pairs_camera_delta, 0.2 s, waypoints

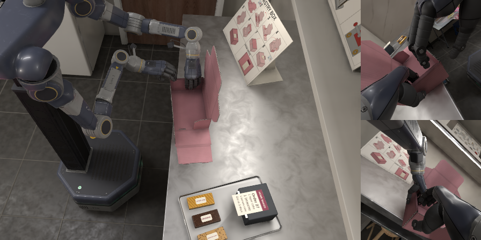R -54 -198 1376, 50 48 72, 87 -26 -42, 47, tips 15 14 124, 21 79 125, 4 73 125, -12 80 121, -27 82 109. L 37 -169 1429, -3 57 82, 1 -82 57, 4, tips 14 -38 123, 21 -58 125, 5 -56 123, -13 -55 122, -27 -54 109. Base. Camera 1130, 2 -55 -83

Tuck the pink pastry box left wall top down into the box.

R: position x=-10 y=+13 z=-31 rotation rx=+2.5 ry=-6.0 rz=-6.2 grip=+2 index index_x=+0 index_y=+0 index_z=+0 middle middle_x=+0 middle_y=+5 middle_z=+0 ring ring_x=+0 ring_y=+0 ring_z=+0 little little_x=-1 little_y=+0 little_z=+0 | L: position x=+1 y=+1 z=+1 rotation rx=+0.0 ry=-0.3 rz=-0.4 grip=-4 thumb thumb_x=-1 thumb_y=-23 thumb_z=-10 index index_x=-1 index_y=+14 index_z=-6 middle middle_x=+0 middle_y=+10 middle_z=-5 ring ring_x=+1 ring_y=+5 ring_z=-2 little little_x=+0 little_y=+0 little_z=+0 | base forward=+0 left=+0 turn_left=+0.0
